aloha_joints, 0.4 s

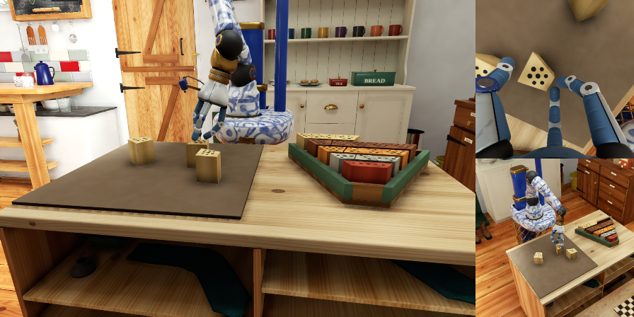R joints 27 26 37 114 -48 49 -140, 504 -52 93, 14 -31 -94, -99 -3 -13, 51, tips 0 -76 147, 11 6 147, -10 6 147. Torso joints 479. Base. Camera 1320 185 285, -94 -16 -30, -16 99 -2
[0.473, 0.460, 0.649, 1.994, -0.845, 0.856, -2.440, 0.36, 0.000, -0.076, 0.147, 0.011, 0.006, 0.147, -0.010, 0.006, 0.147, 0.479, 0.000, 0.000, 0.000]

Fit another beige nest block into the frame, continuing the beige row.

[0.440, 0.511, 0.612, 2.005, -0.908, 0.816, -2.377, 0.35, 0.000, -0.075, 0.147, 0.010, 0.006, 0.147, -0.010, 0.005, 0.146, 0.479, 0.000, 0.000, 0.000]
